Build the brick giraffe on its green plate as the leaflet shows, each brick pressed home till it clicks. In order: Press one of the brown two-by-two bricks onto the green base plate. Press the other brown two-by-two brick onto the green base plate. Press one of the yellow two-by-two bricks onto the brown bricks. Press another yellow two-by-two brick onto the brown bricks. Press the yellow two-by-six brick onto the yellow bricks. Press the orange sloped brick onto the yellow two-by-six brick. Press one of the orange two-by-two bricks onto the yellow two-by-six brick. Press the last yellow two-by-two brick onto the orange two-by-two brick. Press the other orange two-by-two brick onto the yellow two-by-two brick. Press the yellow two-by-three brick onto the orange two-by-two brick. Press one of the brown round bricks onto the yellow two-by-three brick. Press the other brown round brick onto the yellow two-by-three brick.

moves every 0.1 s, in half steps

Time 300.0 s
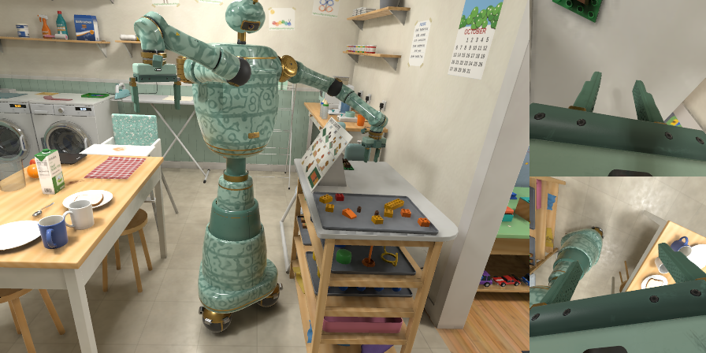C522 R423551496500600500419500441110e478525532 L643638651499600500598501521046e594550693

B515494452
B518493441
B520492432
B521491425
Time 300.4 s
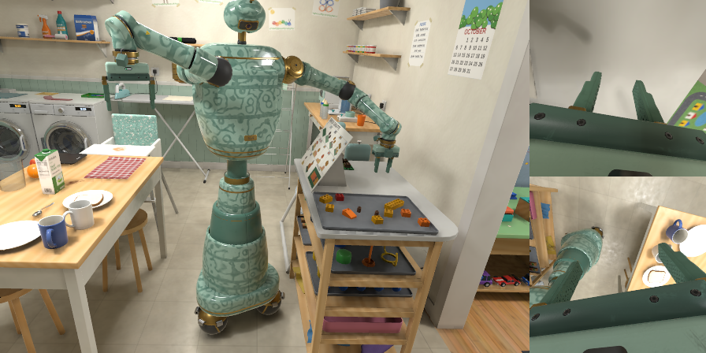C522 R403552498500600500411500455110e463525525 L645638615499600500600501504046e603550665

B522490423
B523490423
B522491427
B520492433
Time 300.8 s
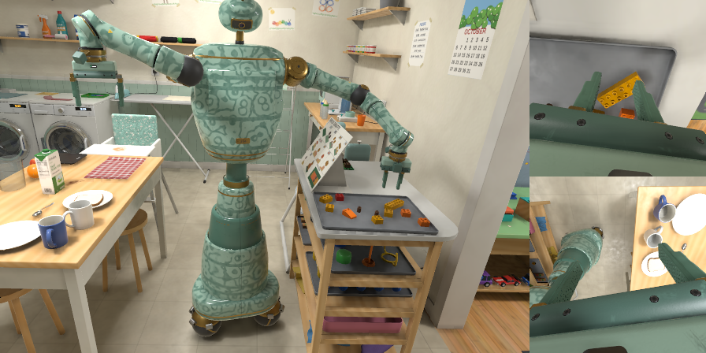C522 R376552506500600500403500476110e441524520 L638638568500600500598501483046e608550625

B517493444
L500498504498500499500 B513495456
B509497469
B505498484
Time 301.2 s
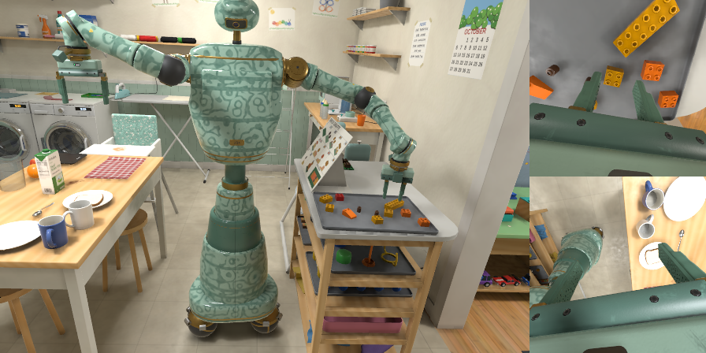C522 R361552513501600500401501489110e427524519 L629638540500600500595500470046e607550601

hold
hold
hold
hold
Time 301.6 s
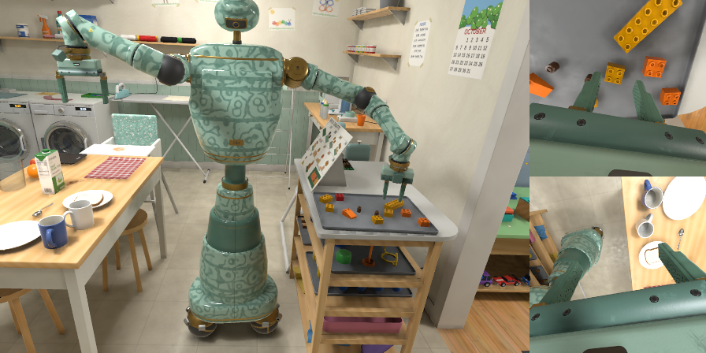C522 R361552514500600500401500490110e426525519 L629638538500600500595500469046e607550600

hold
L497512497
L494526493
L491540490
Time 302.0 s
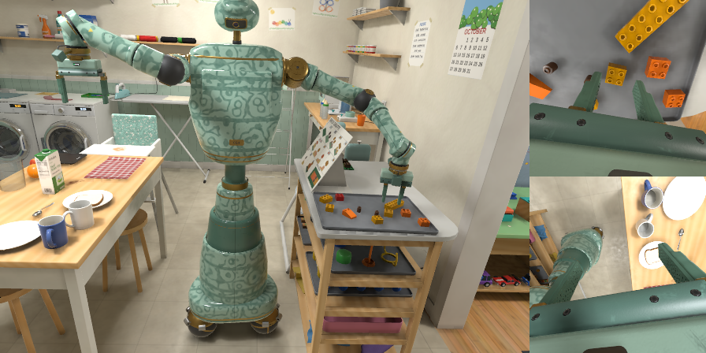C522 R361552514500600500401500489110e426525519 L628642537500600500595500469046e606552599

L491544490
L494544493
L499540497501502498500
L500530500
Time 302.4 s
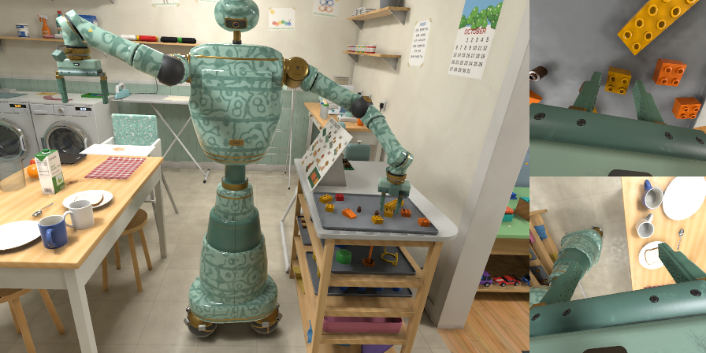C522 R361552514500600500401500489110e426525519 L627651536500600500595500468046e603559595

L499520502
hold
hold
hold
L500500500500500500460
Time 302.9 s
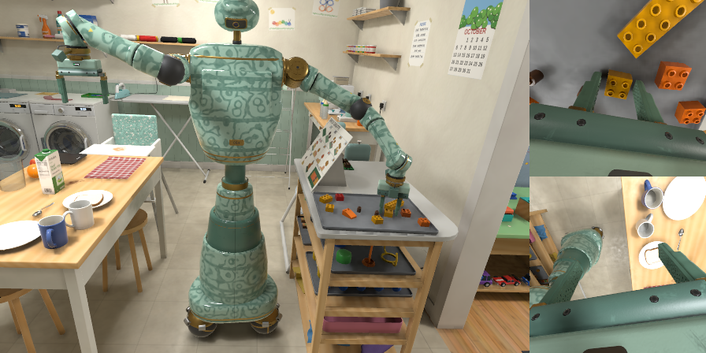C522 R361552514500600500401500489110e426525519 L627652536500600500595500468046e602560594

L500500500500500500460
L498500499500500500460
hold
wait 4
L499498497
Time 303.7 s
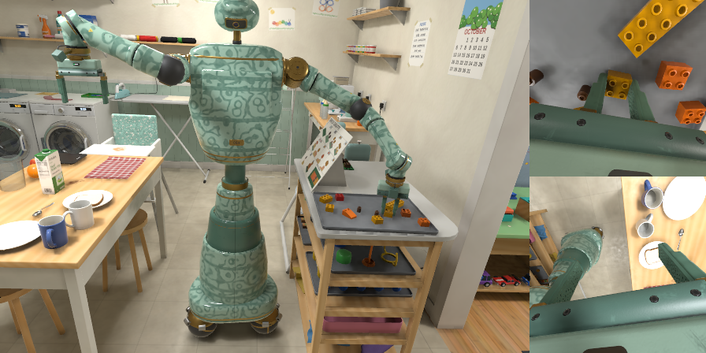C522 R361552514500600500401500489110e426525519 L627652536500600500595500468030e602561594

hold
hold
hold
L500482500
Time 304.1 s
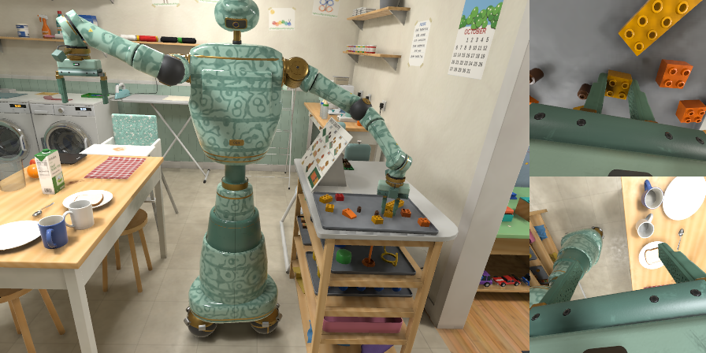C522 R361552514500600500401500489110e426525519 L627652536500600500595500468030e602561594

L500464504
L500450523500502500500
L501450549500504500500
L501460573499508502500
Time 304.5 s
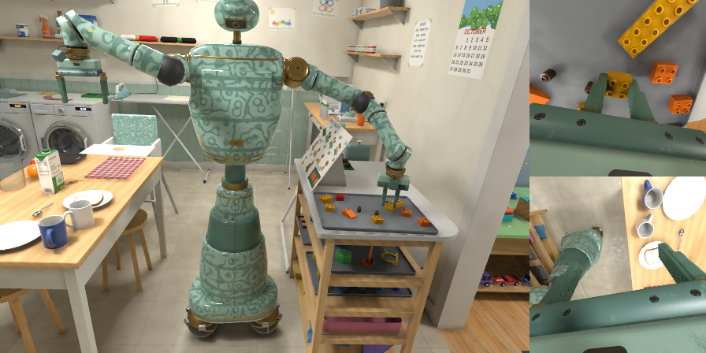C522 R361552514500600500401500489110e426525519 L627644540501600500594499467030e607552600

L501474584499508502500
L500482579501508503500
L500484568501508503500
L501486549501510503500
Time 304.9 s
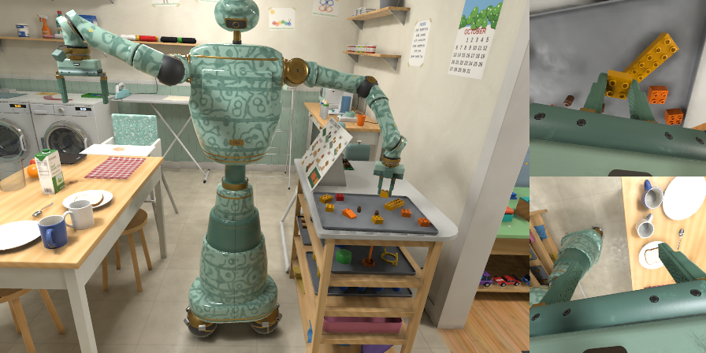C522 R361552514500600500401500489110e426525519 L627640556500600500592500462030e610538610

L499486536500510500500
L499492519
hold
hold
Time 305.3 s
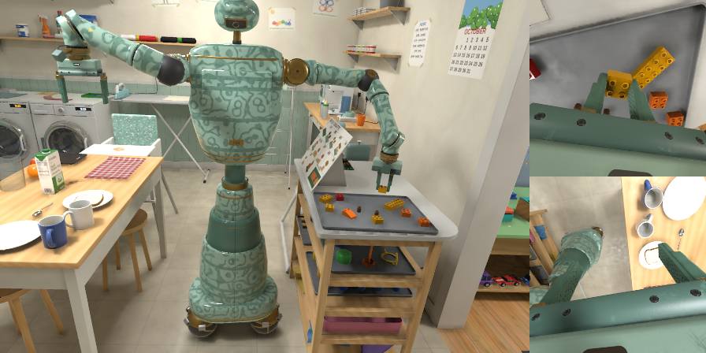C522 R361552514500600500401500489110e426525519 L627638561500600500591500458030e610533611

L500498500
hold
B499501507
B496501520
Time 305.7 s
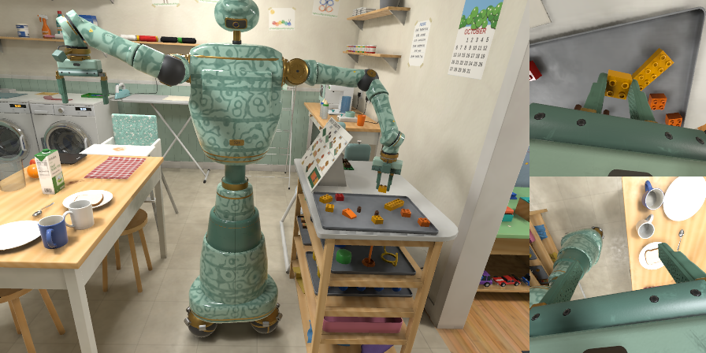C522 R362552513501600500401501488110e427525518 L628638563500600500591500459030e611533612

B492502535
B489503548
B487504559
B486505568
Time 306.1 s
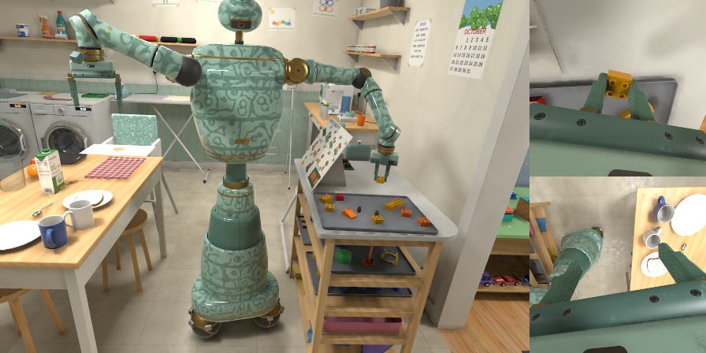C522 R378552503500600500404500474110e440524518 L634638592500600500596500473030e610533635

B484505574
B483505577
B483505576
B484505573
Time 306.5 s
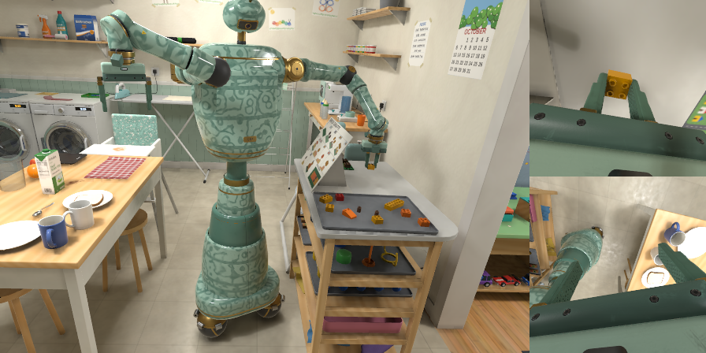C522 R405552493500600500411500453110e462525520 L636638635500600500600500494030e602533671

B486504566
B488504558
B490503546
B493503532
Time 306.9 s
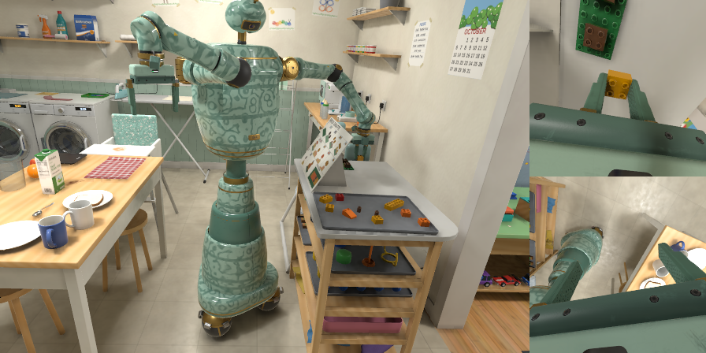C522 R425552489500600500420500440110e478525525 L631638664500600500600500510030e591533697

B496502517
hold
L501500498502500501500
hold
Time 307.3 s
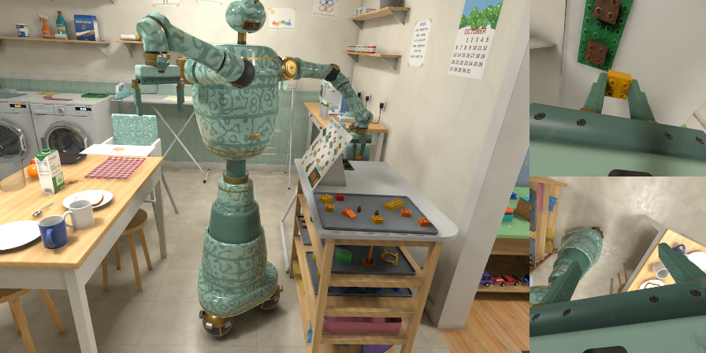C522 R427552488500600500421500439110e481525527 L630638668500600500599500512030e589533702

hold
hold
hold
hold
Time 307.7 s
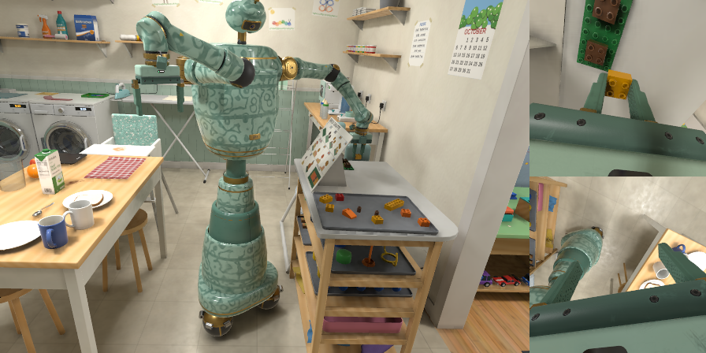C522 R427552488500600500421500439110e481525527 L630638668500600500599500512030e589533702

L491498514500502500500
L482498530500504500500
L474500548500506500500
L465502559500506500500
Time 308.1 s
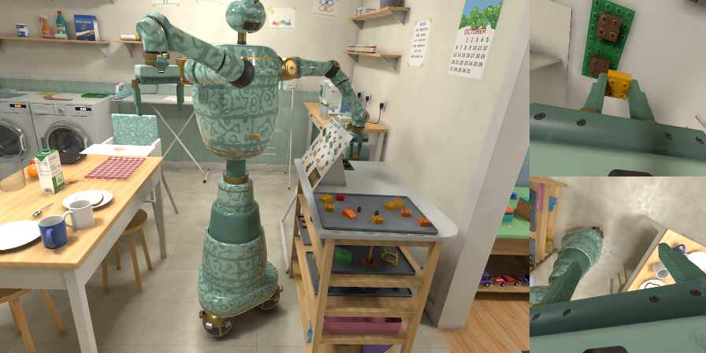C522 R427552488500600500421500439110e481525527 L626638675500600501600500508030e589529703

L463504565499508502500
L466508562497510501500
L473514550497508501500
L482516536500506500500
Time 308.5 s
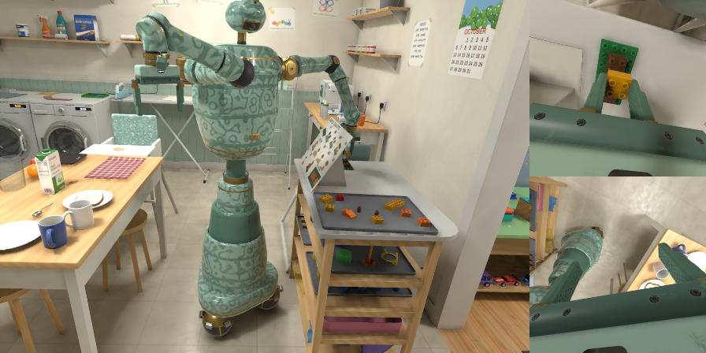C522 R427552488500600500421500439110e481525527 L620641687500600499600500503030e587523704

L490516520
L495512509
hold
hold
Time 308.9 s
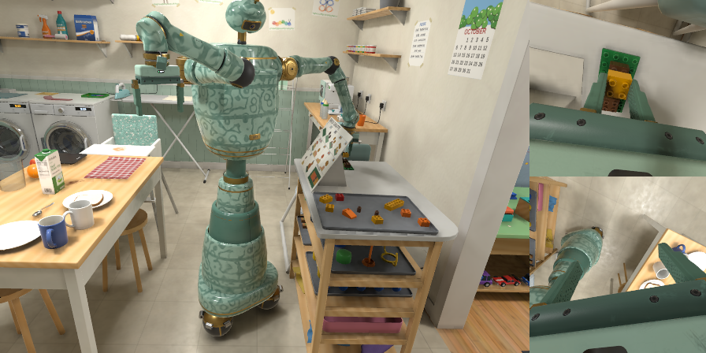C522 R427552488500600500421500439110e481525527 L619643688500600500600500502030e587524704

hold
L500500500
hold
L500504500
L500508500500502500500
L500514500
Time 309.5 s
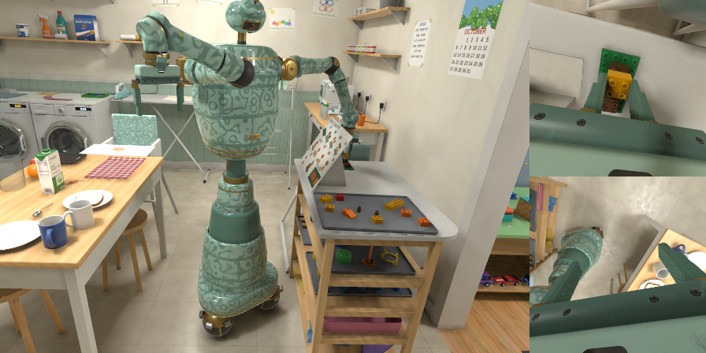C522 R427552488500600500421500439110e481525527 L619644688500600500600500501030e588525704

L499516502
L499514502
L498510499
L498510499
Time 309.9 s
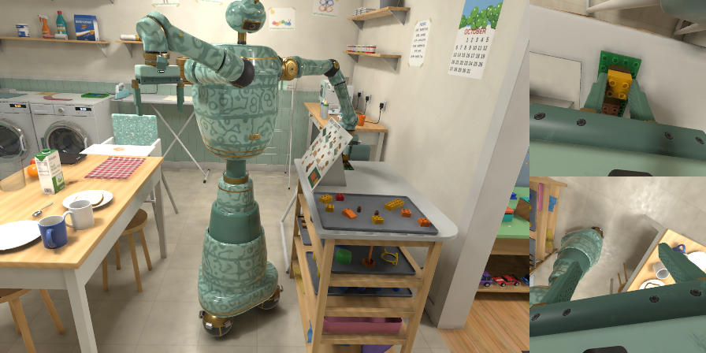C522 R427552488500600500421500439110e481525527 L619647688500600500600500501030e588528704

L500510500
L500514500
L500518500
L500518500
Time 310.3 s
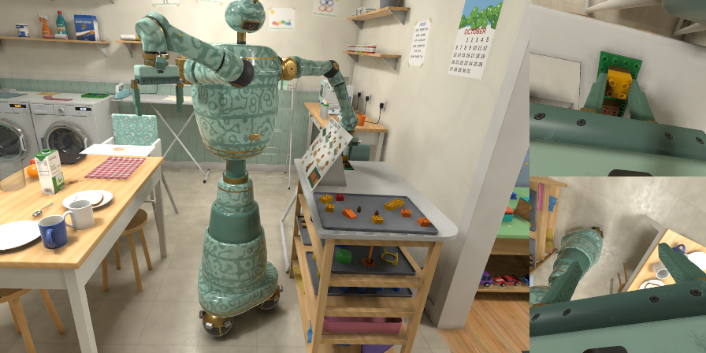C522 R427552488500600500421501439110e481525527 L619648688500600500600500501030e588529704

L499518502
L499510502
L499504502
L500502500
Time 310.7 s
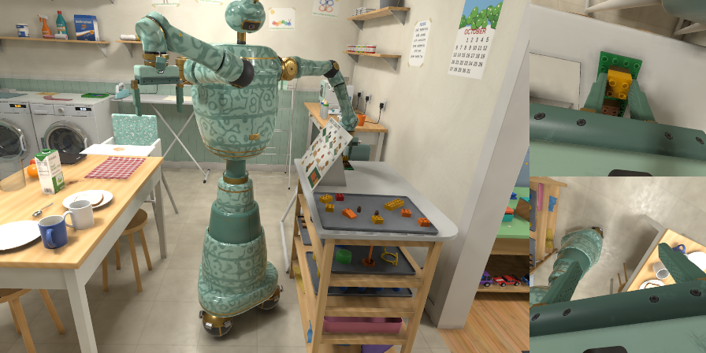C522 R427552488500600500421500439110e481525527 L619648688500600500600500501030e588529704

hold
hold
L500500500500500500500
L500500500500500500528
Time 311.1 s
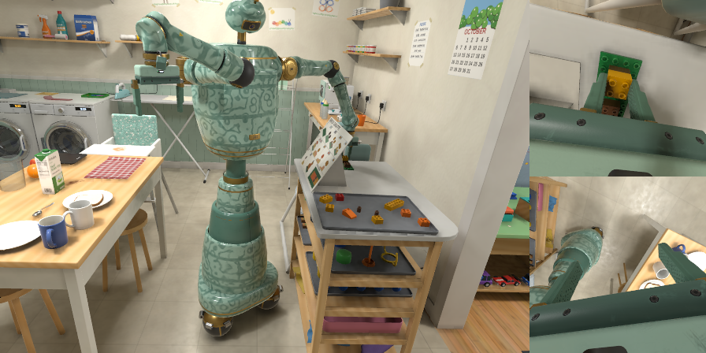C522 R427552488500600500421500439110e481525527 L619648688500600500600500501030e588529704

hold
hold
hold
L498494499
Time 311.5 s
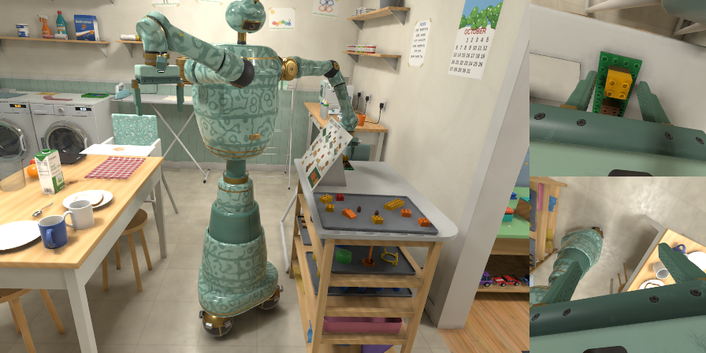C522 R427552488500600500421500439110e481525527 L619648688500600500600500501058e588529704

L498478499
L502460494500500500488
L512458462500502500500
L523464427500504500500
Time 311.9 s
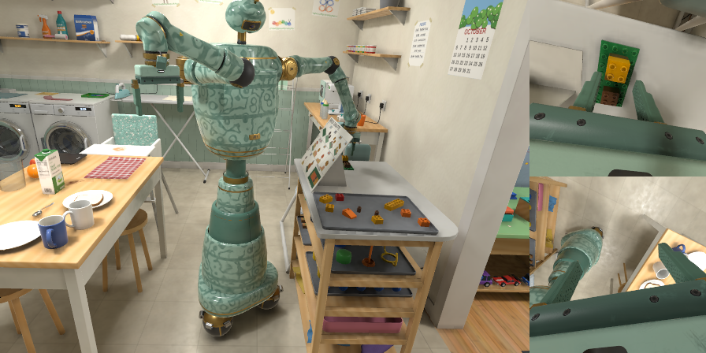C522 R427552488500600500421500439110e481525527 L621640683500600500600500500046e588524704

L529468404500504500500
L529468395500504500500
L524464391500504500500
L519458392500504500500
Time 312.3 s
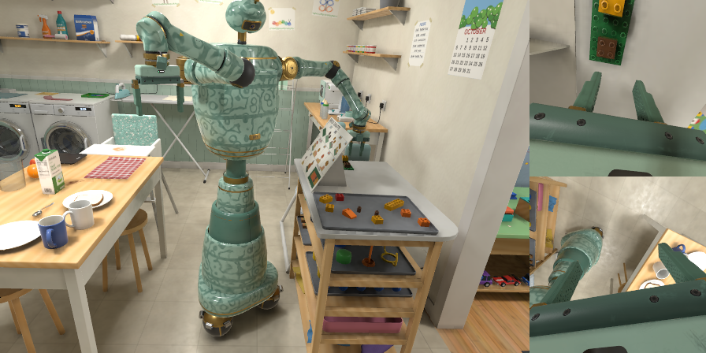C522 R427552488500600500421500439110e481525527 L625634664500600500600500497046e589529703

L517454393500504500500
L514452394500504500500
L511452395500504500500
L508452394500504500500
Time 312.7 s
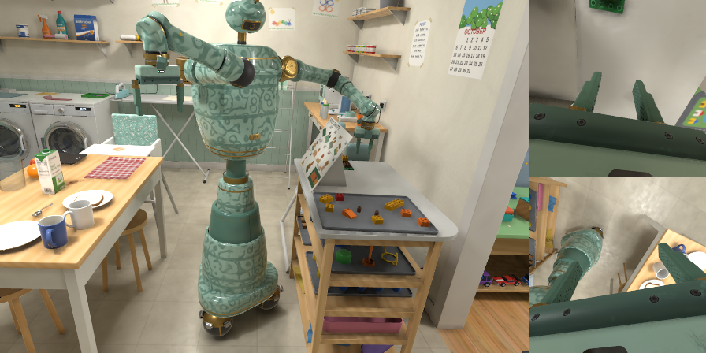C522 R427552488500600500421500439110e481525527 L629623639500600500600500494046e591540698

L503452394500504500500
L501450396500504500500
L496452396500504500500
L492452395500504500500
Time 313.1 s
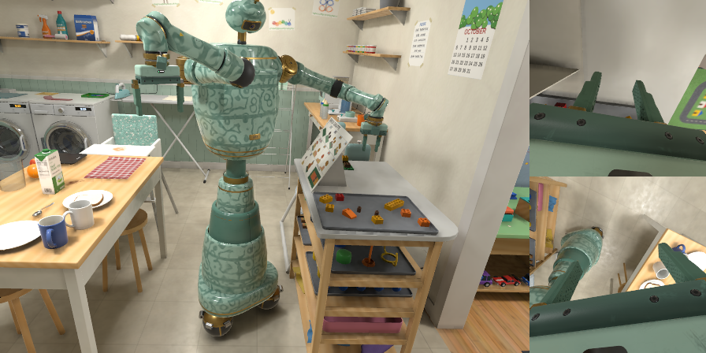C522 R427552488500600500421500439110e481525527 L628612617500600500600500491046e595551684

L489454393500504500500
L484456394500506500500
L478460394
L474464392498504499500
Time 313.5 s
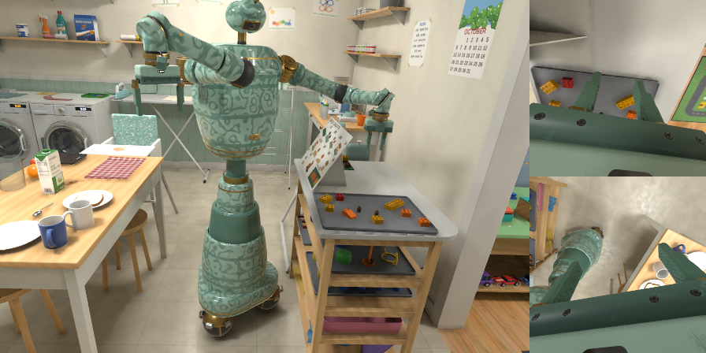C522 R427552488500600500421500439110e481525527 L625603595500600501599500488046e598555665

L468470392498504499500
L461476394500506500500
L452484394
L447494397498504499500
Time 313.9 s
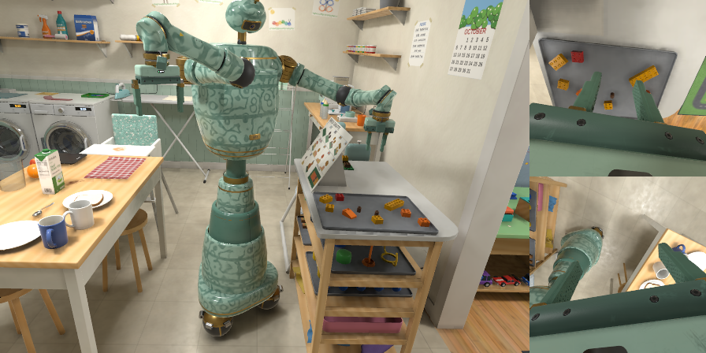C522 R427552488500600500421500439110e481525527 L617599576499600501599501485046e597555645

L438508402498504499500
L431522410498506499500
L426536419
L424548429500504500500
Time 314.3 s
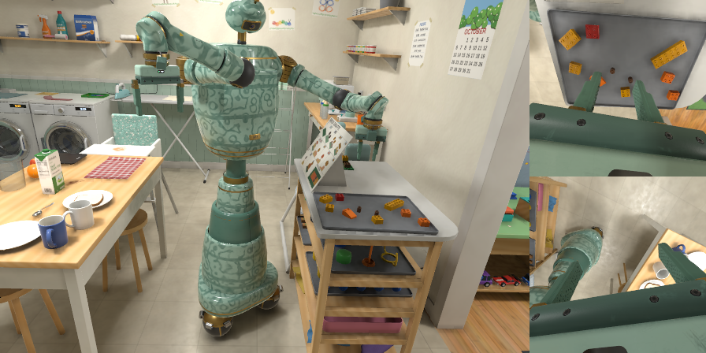C522 R427552488500600500421500439110e481525527 L603603557500600500598500481046e591557628

L424562440500504500500
L423572450498506499500
L423578460498506499500
L424584469
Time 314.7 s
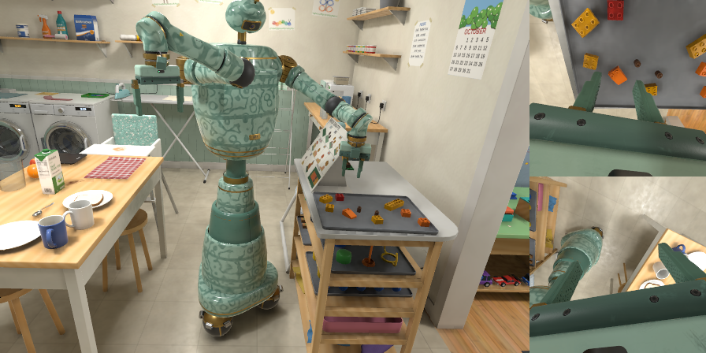C522 R427552488500600500421500439110e481525527 L586619545500600501597500478046e581564618

L429586478500504500500
L435586486498504499500
L445578492498504499500
L456568497498506499500
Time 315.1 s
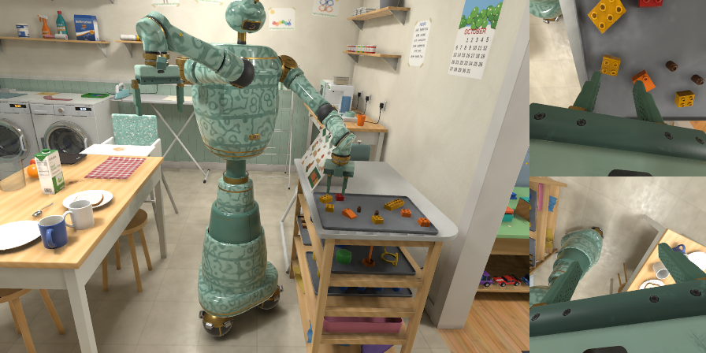C522 R427552488500600500421500439110e481525527 L573635541500600500597500475046e572571614

L472550500
L480534501499504502500
L491518501
L496506500500502500500
